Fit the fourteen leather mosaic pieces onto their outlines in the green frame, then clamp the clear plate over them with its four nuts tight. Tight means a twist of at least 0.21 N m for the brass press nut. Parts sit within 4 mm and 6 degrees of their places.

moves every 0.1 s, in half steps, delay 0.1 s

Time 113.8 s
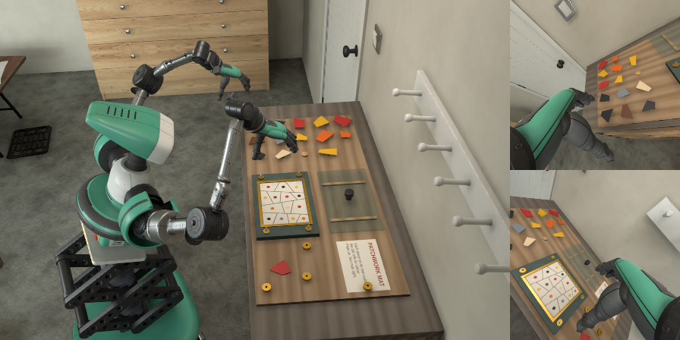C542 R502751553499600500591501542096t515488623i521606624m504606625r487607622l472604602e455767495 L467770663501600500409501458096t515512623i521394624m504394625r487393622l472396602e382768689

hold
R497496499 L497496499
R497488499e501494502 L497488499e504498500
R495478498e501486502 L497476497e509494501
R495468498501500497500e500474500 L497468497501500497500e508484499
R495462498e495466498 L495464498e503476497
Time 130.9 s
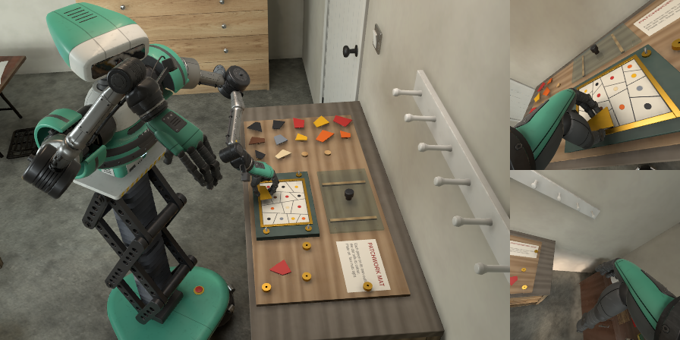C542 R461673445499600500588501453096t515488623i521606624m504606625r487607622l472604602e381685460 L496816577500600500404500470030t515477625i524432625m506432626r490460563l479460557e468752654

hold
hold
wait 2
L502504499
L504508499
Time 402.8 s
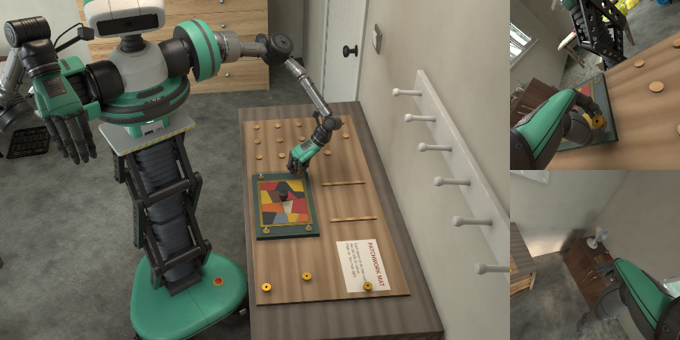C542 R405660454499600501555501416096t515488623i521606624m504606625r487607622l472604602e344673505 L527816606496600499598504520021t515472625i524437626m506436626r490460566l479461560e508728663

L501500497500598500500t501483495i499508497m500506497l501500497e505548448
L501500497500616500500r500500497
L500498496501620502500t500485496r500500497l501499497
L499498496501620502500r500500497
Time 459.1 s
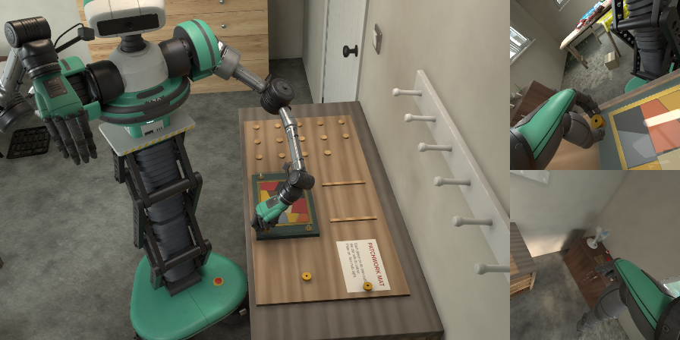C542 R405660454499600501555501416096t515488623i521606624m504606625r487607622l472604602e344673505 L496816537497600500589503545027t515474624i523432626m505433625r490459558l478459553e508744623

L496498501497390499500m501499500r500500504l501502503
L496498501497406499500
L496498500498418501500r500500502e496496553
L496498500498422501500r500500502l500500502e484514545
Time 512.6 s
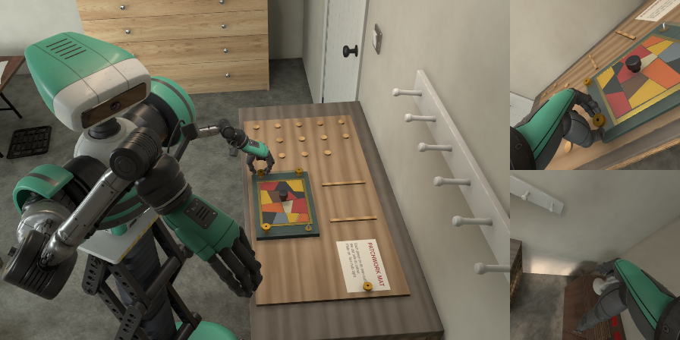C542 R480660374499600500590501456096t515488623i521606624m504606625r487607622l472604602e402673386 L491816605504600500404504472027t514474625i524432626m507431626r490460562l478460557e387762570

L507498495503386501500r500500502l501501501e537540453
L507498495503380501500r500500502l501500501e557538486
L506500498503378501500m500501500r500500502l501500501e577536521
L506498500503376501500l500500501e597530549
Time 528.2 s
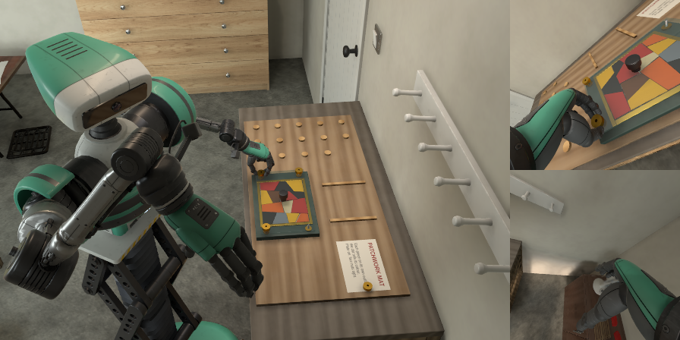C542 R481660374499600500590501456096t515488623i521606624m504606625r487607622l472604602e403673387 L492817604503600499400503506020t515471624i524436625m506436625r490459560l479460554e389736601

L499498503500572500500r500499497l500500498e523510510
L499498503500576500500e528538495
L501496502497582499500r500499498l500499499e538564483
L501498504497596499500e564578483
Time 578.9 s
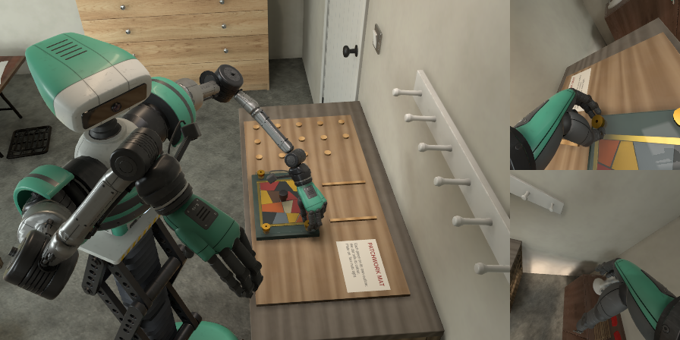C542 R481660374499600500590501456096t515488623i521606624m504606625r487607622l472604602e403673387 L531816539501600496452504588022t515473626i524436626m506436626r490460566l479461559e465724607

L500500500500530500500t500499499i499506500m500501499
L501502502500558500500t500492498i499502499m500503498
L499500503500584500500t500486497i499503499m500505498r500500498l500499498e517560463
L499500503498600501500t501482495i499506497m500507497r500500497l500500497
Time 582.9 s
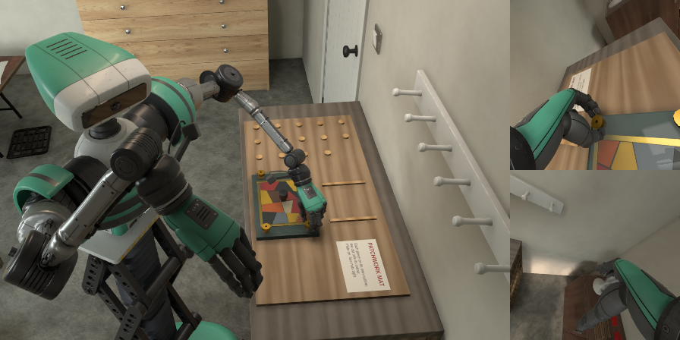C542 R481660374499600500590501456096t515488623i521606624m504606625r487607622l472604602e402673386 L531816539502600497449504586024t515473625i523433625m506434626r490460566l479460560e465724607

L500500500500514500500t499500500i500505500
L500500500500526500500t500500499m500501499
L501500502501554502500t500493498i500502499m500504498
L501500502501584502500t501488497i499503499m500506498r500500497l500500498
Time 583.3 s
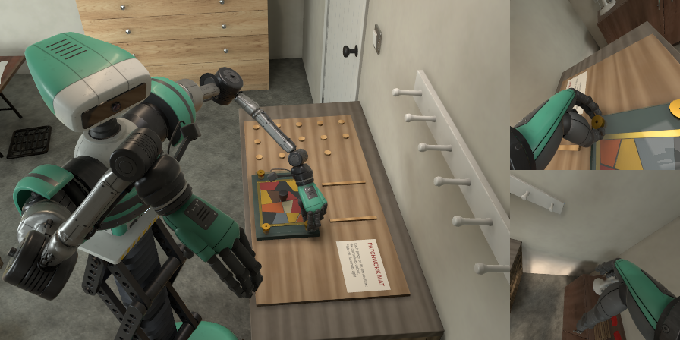C542 R481660374499600500590501456096t515488623i521606624m504606625r487607622l472604602e402673386 L531816539500600497476503597021t516472624i524437625m506436626r490460566l479460560e465729606

L501500502498602501500t501488498m500507498l501500497
L501500502498608501500i499504499r500500497
L500500500498608501500t498488497i499506498m500507497r500500497l501500498
L502500499501608502500m500508497r500500497l500500498
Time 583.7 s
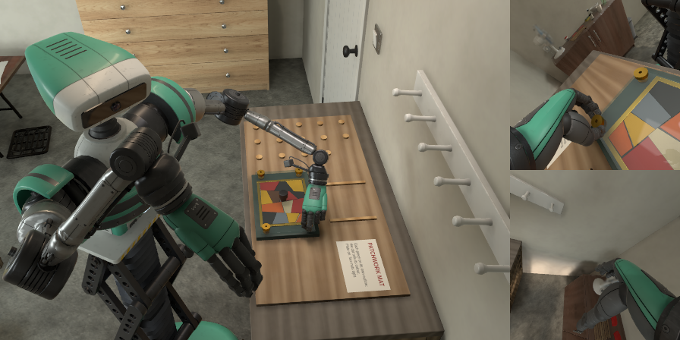C542 R481660374499600500590501456096t515488623i521606624m504606625r487607622l472604602e402673386 L531816539499600496540504592019t517471624i523437625m506436626r490460562l479460557e473742592

L501500497501608502500t498488496r500500497l500500498
L501500497502608499500r500500497l500500498
L501498497502608499500l500499498
L502498499503608501500i500504499r500499498l500499498
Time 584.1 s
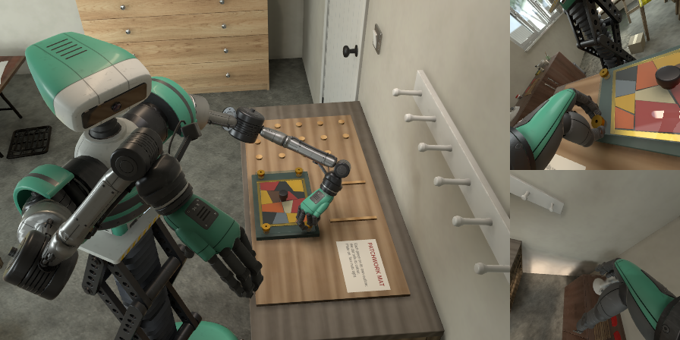C542 R481660374499600500590501456096t515488623i521606624m504606625r487607622l472604602e402673386 L531816539497600498592504538019t517471624i523438625m507437626r490460559l479460554e484744574

L501498497501608502500
L499498498501604502500r500499498l500499498e523484465
L499498498502574499500
L497498499502534499500
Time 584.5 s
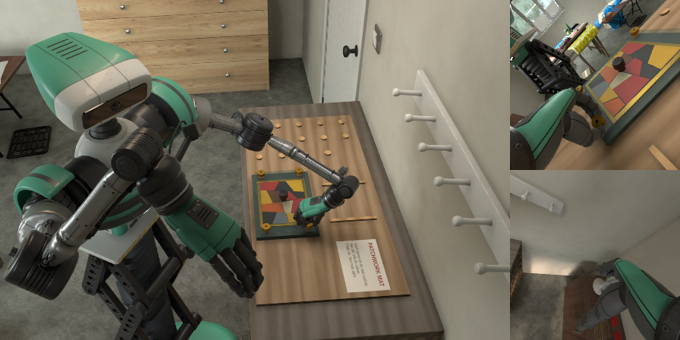C542 R481660374499600500590501456096t515488623i521606624m504606625r487607622l472604602e403673386 L531816539496600501595504470019t517471624i524437625m507437626r491459557l478459551e489741566

L498498501t497487497m499507497r499498499
hold
Lt497489497m500506498
L499500498502492499500t499495499i500501500m500502499r500501500
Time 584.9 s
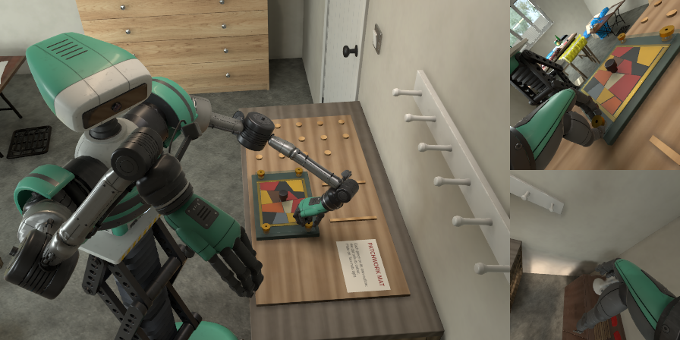C542 R481660374499600500590501456096t515488623i521606624m504606625r487607622l472604602e403673387 L531816539496600501595504469019t517472624i524438625m506436626r490457556l478458551e489741566

L499500498502482499500t501500500i500499500m501500500
L500500500501450497500t500501500i500499500m500499500
L500500500501416497500t500502500i500498500m500499500
L499502503501396497500t500502500i500498500m500498500
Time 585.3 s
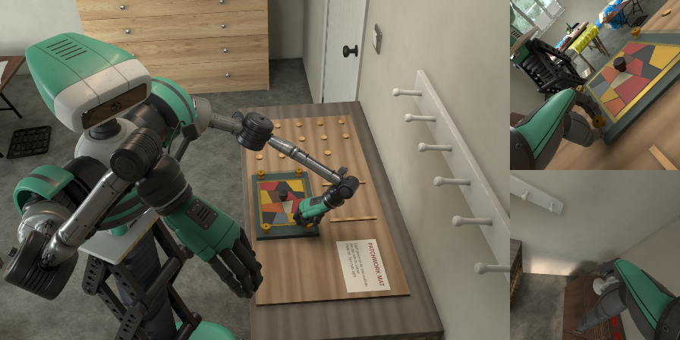C542 R481660374499600500590501456096t515488623i521606624m504606625r487607622l472604602e402673386 L531816539496600500600504502024t517474625i524435625m507435626r490459556l478458551e488742568

L500502504502392499500e468502567
L500500504502390499500t501501500
L499498503499390498500t500500499
L499498503499390498500t499499500i500499500m500498500r500500502l500501504
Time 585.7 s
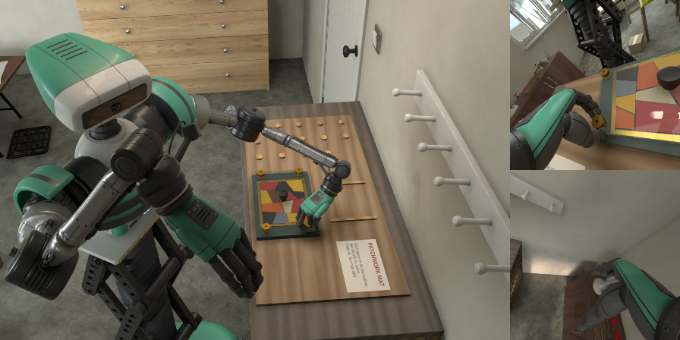C542 R481660374499600500590501456096t515488623i521606624m504606625r487607622l472604602e403673387 L531816539497600498570504571027t517475625i524434625m507433626r490459556l478458551e480743583

L499498503501390497500m500498499r500501506l500501503
L498498501501390497500t499499500i500499500r500501505l501502506
L498500501499390498500t499500500l501501504e447436582
L497500499499402498500m499500500r500500502l500500503
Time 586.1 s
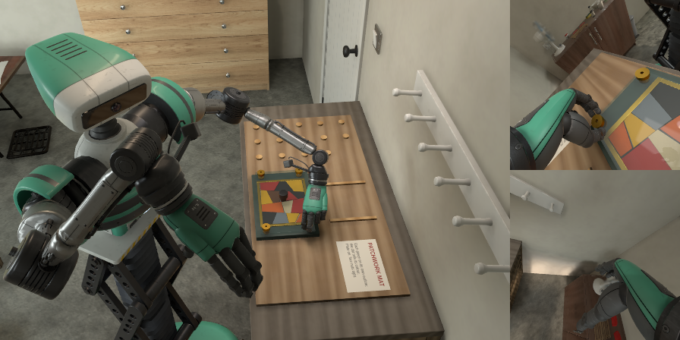C542 R481660374499600500590501456096t515488623i521606624m504606625r487607622l472604602e403673387 L531816539499600497500503600027t516474624i524433625m507431625r490460562l479461557e468735601

L497500499499418498500r500500502l500500502
L497500499501428497500r500500502
L499500498499448498500r500500502
L499498496r500500502l501500501
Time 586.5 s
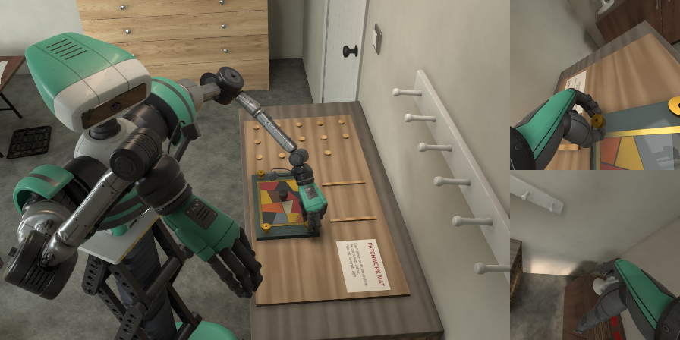C542 R481660374499600500590501456096t515488623i521606624m504606625r487607622l472604602e402673386 L532816539502600497451503587027t515474625i524433625m506431625r490460564l478461559e465724607

Lr500500502
L500500500500500500500
L500500500
hold
Lt500499500i499501500
Lt500494500i499505500m500505500
L500498500500504500500i500505500
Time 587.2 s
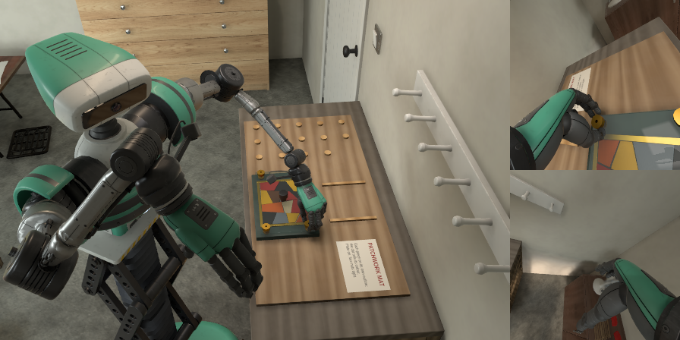C542 R481660374499600500590501456096t515488623i521606624m504606625r487607622l472604602e403673386 L531816539502600497449504586026t516474625i524433625m506432625r490460566l479461560e465724607

L501500502500512500500t499499500i500505500m500505500
L501500502500522500500t500498499i500501499m500501499
L501500502500546500500t500492498i499502499m500502499r500500499l500500499
L501500502500576500500t500487496i499505498m500504498r500500497l500500497
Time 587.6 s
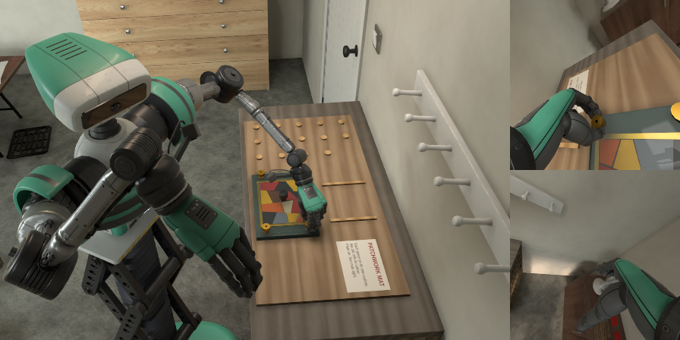C542 R481660374499600500590501456096t515488623i521606624m504606625r487607622l472604602e402673386 L531816539501600497465503594021t516472625i524436625m506435625r490460566l479461560e466727606

L501500502498596501500t500486496i499507498m500506498
L503500501498604501500r500500497l501500497
L502500499499606503500r500500497l501499498
L502498499501608502500i499507498l501499498
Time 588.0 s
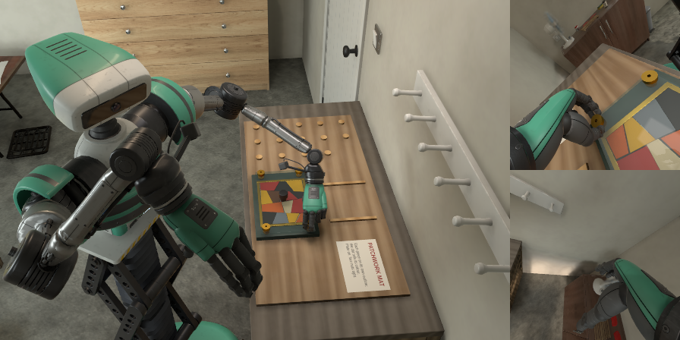C542 R481660374499600500590501456096t515488623i521606624m504606625r487607622l472604602e403673386 L531816540499600496525504597019t516470624i524436625m506435625r490460562l479461556e472740594

L501498497501608502500r500500497l500500498
L501498497502608499500e565504409
L501498497502608499500r500499497l500500498
L502498499503608501500
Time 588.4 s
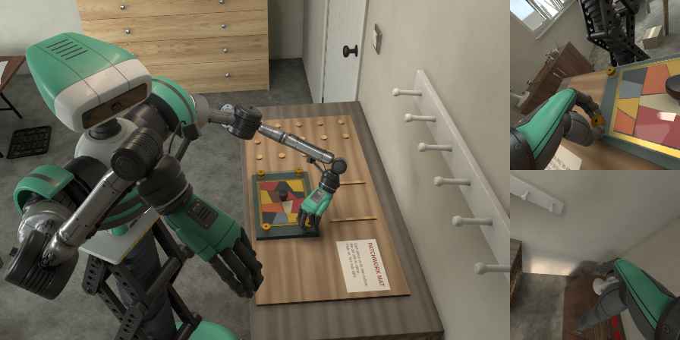C542 R481660374499600500590501456096t515488623i521606624m504606625r487607622l472604602e403673386 L531816539497600497590504544019t516471624i524437625m506436625r490460559l479460554e484743576

L499498498503608501500
L499498498503608501500t499487497r499499498l500499498
L499498498501586502500
L498498501501546502500
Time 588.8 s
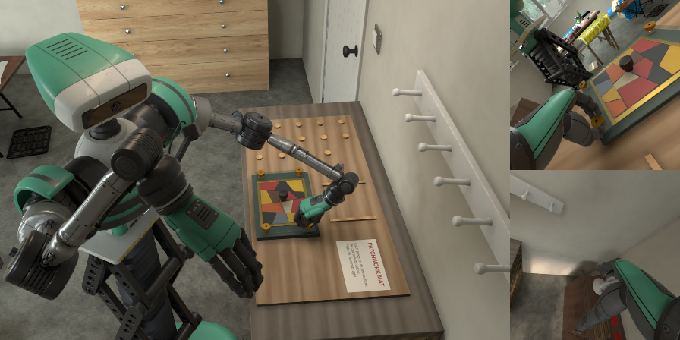C542 R481660374499600500590501456096t515488623i521606624m504606625r487607622l472604602e403673386 L532816539496600500597504475019t516471624i524437625m506436625r490458556l478459551e489742566

L498498501502514499500r500498499l500499499
hold
hold
L498500501502492499500t499493498i500503499m500502499r500501500
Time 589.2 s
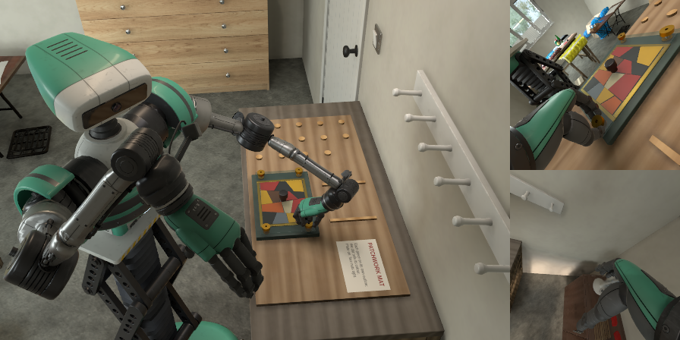C542 R481660374499600500590501456096t515488623i521606624m504606625r487607622l472604602e402673386 L532816539496600501595504469019t516471625i524437625m506436625r490457555l478458550e489742565

L500500500502476499500t501500500i500499500m500501500
L500500500502444499500t500501500m500499500
L498500501501412497500t500502500i500498500m500499500e489502532
L499500503501394497500t500502500i500498500m500498500
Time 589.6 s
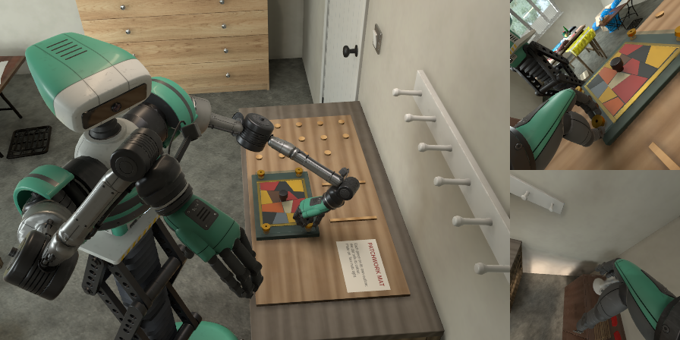C542 R481660374499600500590501456096t515488623i521606624m504606625r487607622l472604602e402673386 L531816539496600500600504496023t516473625i524436625m506435626r490458555l478458550e488742568

L501500504501390497500t500502500i500498500m500498500
L500500504502390499500
L499498503500390500500r500500501l500501501
L499498503499390498500i500499500m500499500r500501504l500500503e436482599
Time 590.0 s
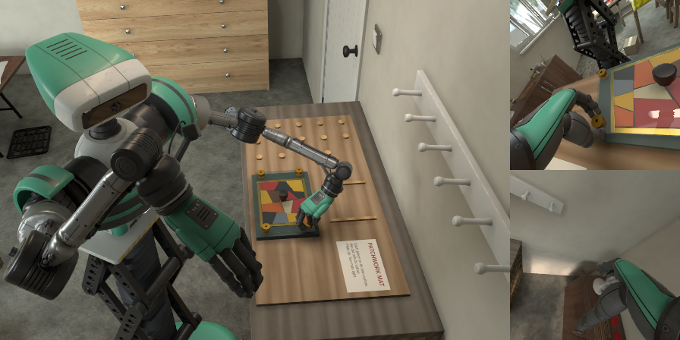C542 R481660374499600500590501456096t515488623i521606624m504606625r487607622l472604602e403673386 L531816539497600498568504574027t516475625i524433625m506433625r490458556l478458551e479743583

L498498501501390497500l500501503
L498498501501390497500t499499500r500501506l501502506
L497498499499392498500l501501504
L497498499499404498500
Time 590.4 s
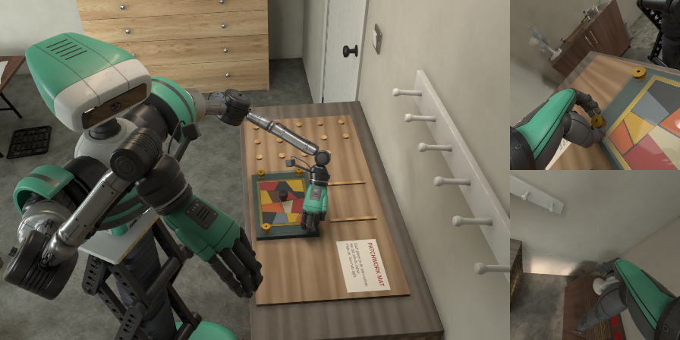C542 R481660374499600500590501456096t515488623i521606624m504606625r487607622l472604602e403673386 L531816540499600497506503600028t515475625i524433625m506432625r490459561l478460556e467735601

L499500498499418498500r500500502l500500502
L499500498501430497500r500500502
L499500496499456498500r500500502
L499498496r500500502l501500501
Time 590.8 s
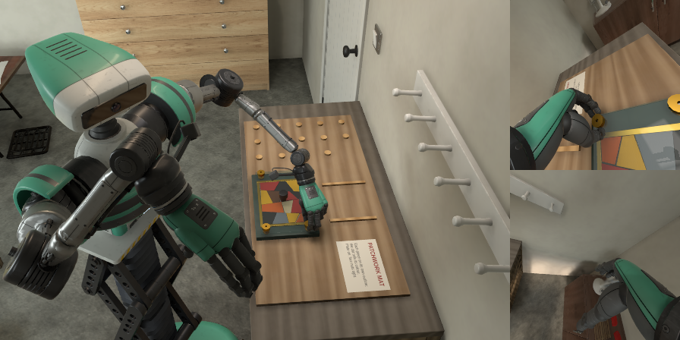C542 R481660374499600500590501456096t515488623i521606624m504606625r487607622l472604602e403673386 L531816539502600497451503587027t515474625i524433625m506432625r490459565l478460558e465725607

hold
L498500501500500500500l500501501
hold
L500498500
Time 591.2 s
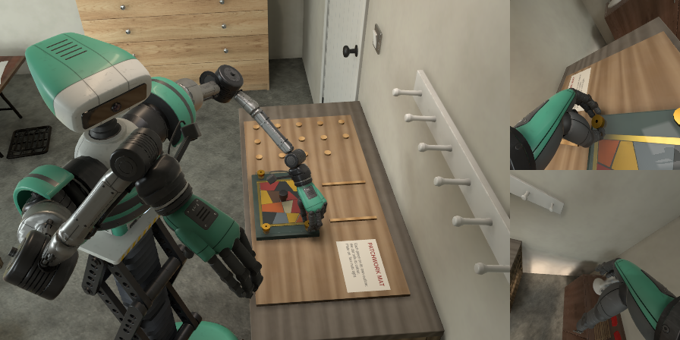C542 R481660374499600500590501456096t515488623i521606624m504606625r487607622l472604602e403673386 L531816539502600497449504586027t515474625i524433625m506432625r490459566l479461559e465724607

Lt500496500i500502500m500503500
L500498500500502500500t500494500i500505500m500505500l501500500
L498500501500506500500t500494500m500505500
L500500500500514500500t500499499i500505500
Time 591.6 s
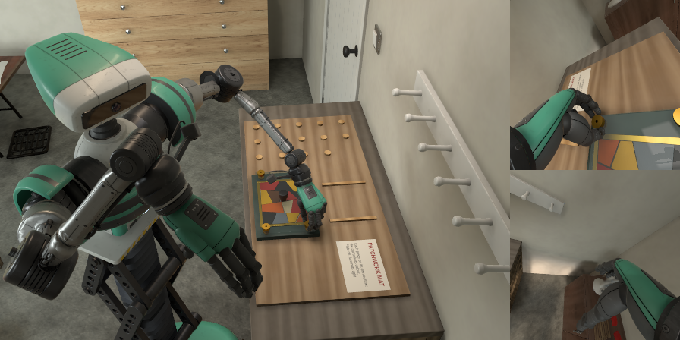C542 R481660374499600500590501456096t515488623i521606624m504606625r487607622l472604602e403673386 L531816539502600497450504587022t515472625i524436625m506435626r490459566l479461560e465724607

L500502500500526500500t500495499i499501500m500502499
L501502502500554500500t500490497i499503499m500504498r500500499l500500499e508536482
L501500502500582500500t500485496i499505498m500506497r500500497l500500497
L503500501498600501500t500485496i499507498m500508497l501500497
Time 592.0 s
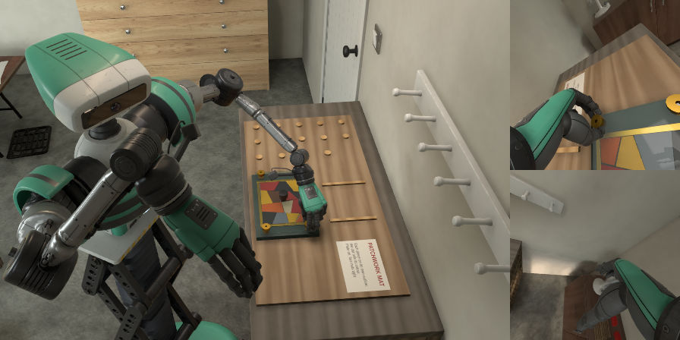C542 R480660374499600500590501456096t515488623i521606624m504606625r487607622l472604602e402673386 L531816539501600497476503597020t516471625i524436626m506435626r490459565l479461559e466731604

L503500501498606501500r500500497
L502500499499608503500r500500497l501499497
L502500499501608502500
L501500497501608502500r500500497l500500498
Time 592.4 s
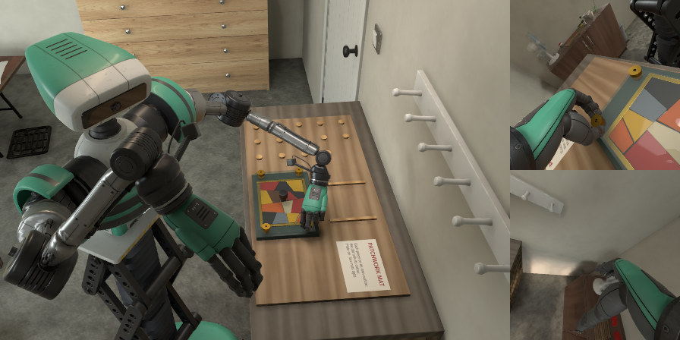C542 R481660374499600500590501456096t515488623i521606624m504606625r487607622l472604602e402673386 L531816539498600496556504583019t516470625i524437625m506435625r490460561l479460555e476743588

L501500497501608502500t499486496r500500497l500500498
L499498498501608502500
L499498498503608501500e543488429
L499500498503608501500r499499498l500499499
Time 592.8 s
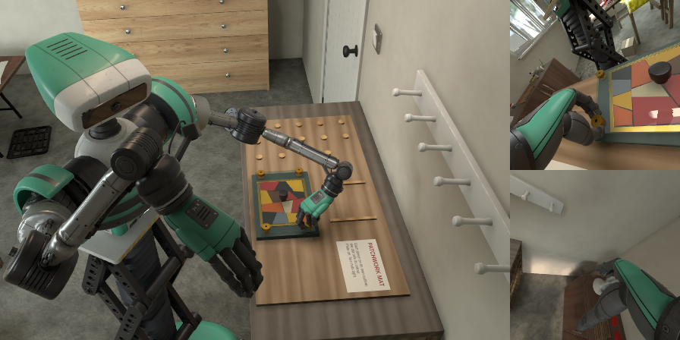C542 R481660374499600500590501456096t515488623i521606624m504606625r487607622l472604602e402673386 L531816539496600498595504530019t516471625i524437625m506436625r491460558l479460553e486743571

L499498498503606501500
L497498499501574502500
L497498499500534500500r500499499l500499499
L498500501502508499500
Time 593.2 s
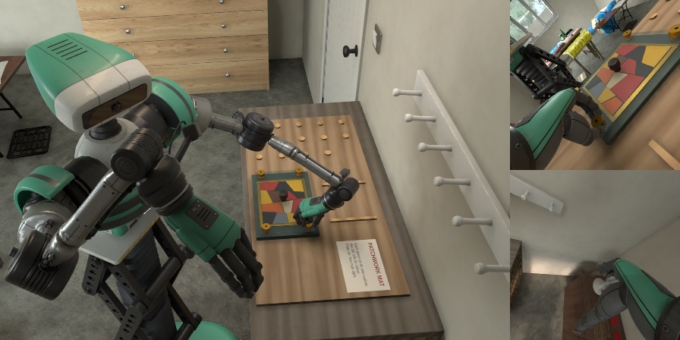C542 R481660374499600500590501456096t515488623i521606624m504606625r487607622l472604602e403673387 L532816539496600501595504469019t516471625i524437625m506436625r490459557l478459552e489741566

hold
Li499505498r500498499
Lt499487497m500506498r500499499
L497498499500492500500t499495499i500502500m500502499
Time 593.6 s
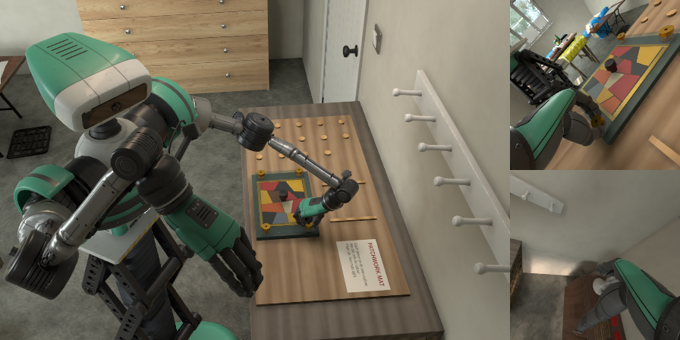C542 R481660374499600500590501456096t515488623i521606624m504606625r487607622l472604602e403673387 L532816539496600501595504469019t516471625i524437625m506436625r490457556l478458551e489741565

L498498501500482500500t500501500i500500501m500499500r500501501
L498500501502452499500i500499500m500499500
L498500501502416499500t500501500i500498500m500498500
L498500501501396497500t500502500i500497500m500498500
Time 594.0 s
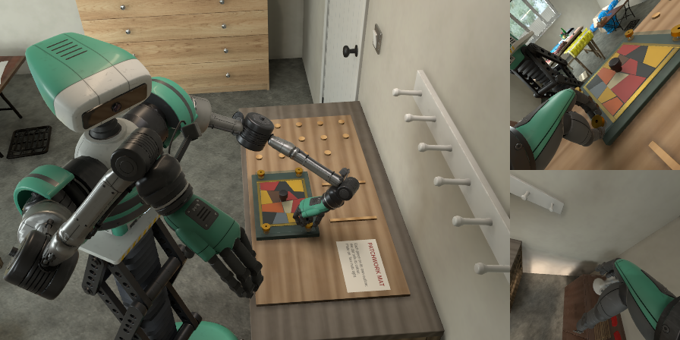C542 R481660374499600500590501456096t515488623i521606624m504606625r487607622l472604602e403673386 L531816539496600501600504492023t515473625i524436626m507434626r490458557l478458551e488742567

L499500503501390497500t501503500i500496500m500497500
L500500504500390500500m500498500e457500580
L500500504500390500500i500499500
L499498503499390498500t500500499r500501502l500501503
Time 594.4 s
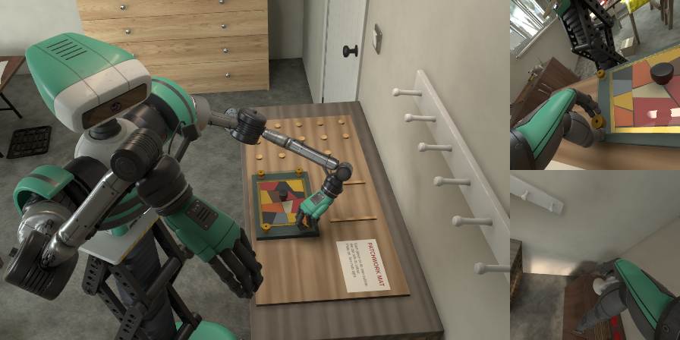C542 R481660374499600500590501456096t515488623i521606624m504606625r487607622l472604602e403673386 L531817539497600498570504571029t516476625i524432626m507431626r490458557l478458551e480743582

L498498501501390497500t499499500r500501504
L498498501501390497500t499499500l501503504e436456593
L497498499499390498500m500501500r500501506l501501504
L497498499499402498500l501501504
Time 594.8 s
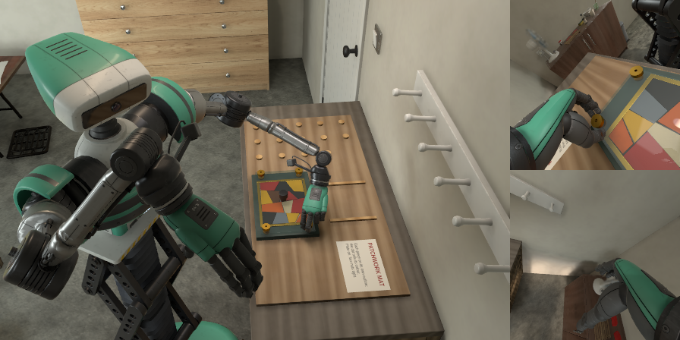C542 R481660374499600500590501456096t515488623i521606624m504606625r487607622l472604602e402673386 L531816540499600497500503600028t515475625i524432626m507431626r490460562l479461556e468735601

L499498498499418498500r500500504
L501500497501428497500l500500502
L499500496499450498500
L497498497497476499500
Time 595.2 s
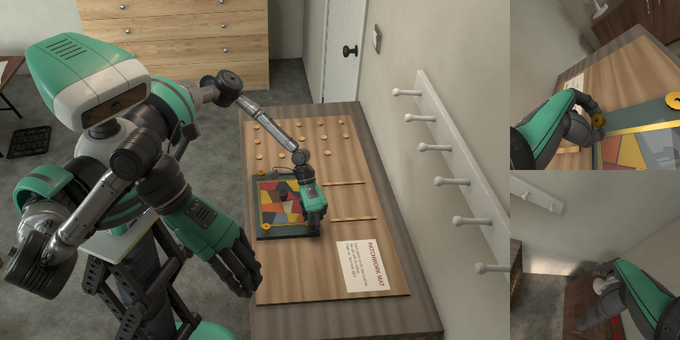C542 R481660374499600500590501456096t515488623i521606624m504606625r487607622l472604602e402673386 L532816540501600498454503589028t515475625i524432626m507432626r490460565l479461559e465725607

hold
hold
L500500500500504500500t500497500i500503500m500502500
L500500500500506500500t500493500i500507500m500506500
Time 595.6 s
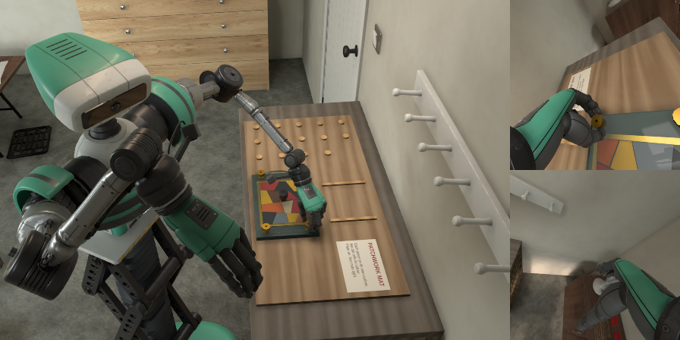C542 R481660374499600500590501456096t515488623i521606624m504606625r487607622l472604602e402673386 L531816539502600497450504586027t515474625i524433626m507433626r490460566l479461559e465724607

L500500500500516500500
L500500500500530500500t500499499i500507499m500501499
L501500502500558500500t500494498i499504499m500503498
L501500502500584500500t500488497i498505498m500506498r500500498l500500498e519560462
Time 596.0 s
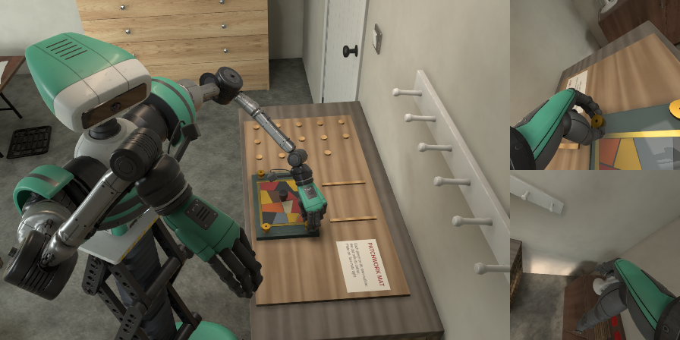C542 R481660374499600500590501456096t515488623i521606624m504606625r487607622l472604602e402673386 L531816539501600497464503593021t515473625i525437626m507435626r490460566l479461559e465729606

L501500502498600501500t501484496i498507497m499508497r500500497l501500497
L503500501498606501500t501486496
L502500499500608500500t500486496r500500497l501499497
L502498499501608502500r500500497
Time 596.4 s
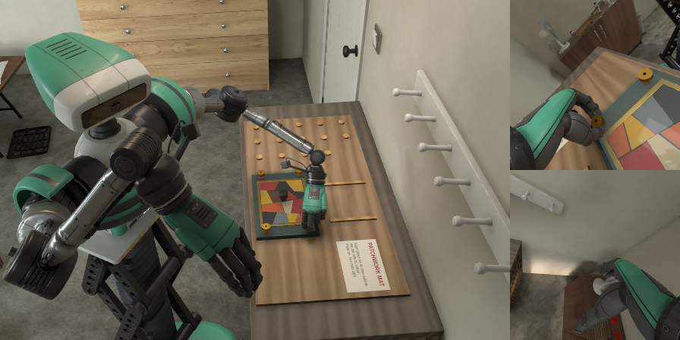C542 R481660374499600500590501456096t515488623i521606624m504606625r487607622l472604602e402673386 L531816539499600496541504591019t516471624i524437625m506436625r490460562l479461556e473741592

L502498499501608502500l500500498
L502498499501608502500r500500497l500500498
L502500499502608499500
L500498500503606501500t495486496m501505498r500499497l500499498e541488430
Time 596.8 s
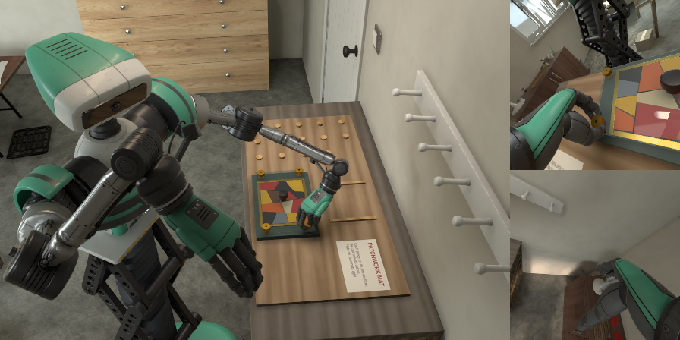C542 R481660374499600500590501456096t515488623i521606624m504606625r487607622l472604602e402673386 L531816539496600497593504537018t519471625i524437625m505437625r491460559l479460553e485744573

L500498500503584501500
L501498497502556499500
L501498497500540500500t492487496m500506498r499499499l500499499
L500498496500536500500
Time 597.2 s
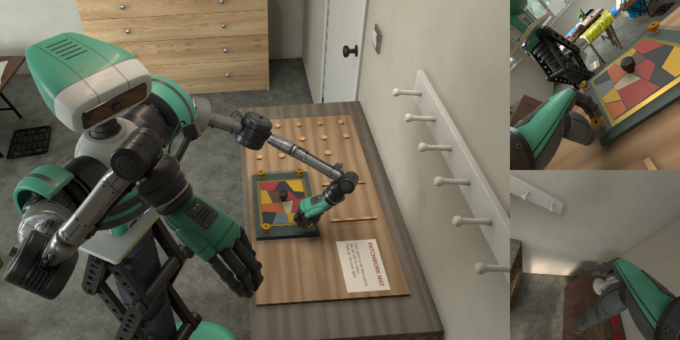C542 R481660374499600500590501456096t515488623i521606624m504606625r487607622l472604602e403673386 L531816540496600500600504492017t520469624i524440625m506436625r490459557l479459552e488742567

L500498496500536500500
L499500492499536498500t491488496i500501500m500508497r500498499
L499498492499524498500
L498498490
